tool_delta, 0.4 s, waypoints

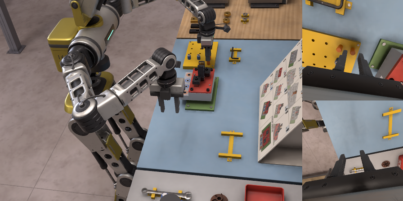R -48 938 1046, 0 100 0, 98 0 -21, 40. L 131 1072 1528, 0 100 0, -19 0 -98, 30. Base. Camera 2017, -8 65 76, 99 12 0

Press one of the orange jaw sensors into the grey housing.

R500500500 L500500507500500500500 B500500500
